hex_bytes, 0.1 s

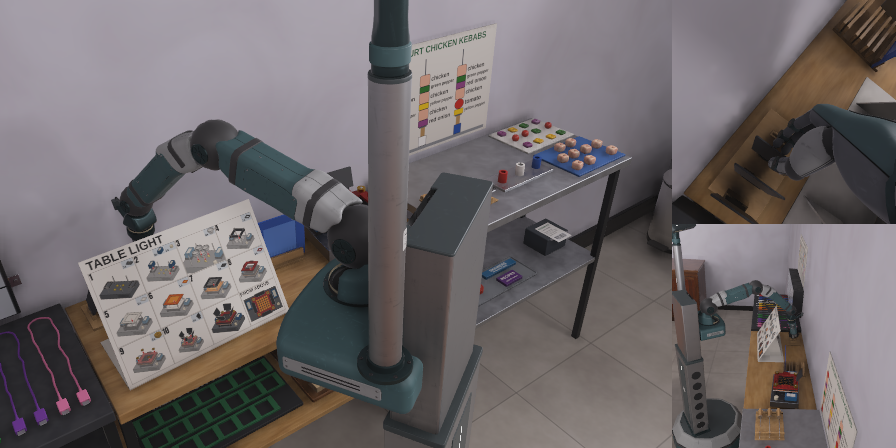R -553 952 1264, -60 76 -26, 61 64 46, 14, tips 15 33 124, 24 61 125, 6 61 125. Base. Camera 1033, -2 54 84, 100 3 0

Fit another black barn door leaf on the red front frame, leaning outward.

7F98027FC800800800DD3800800800800800800800800800800800800
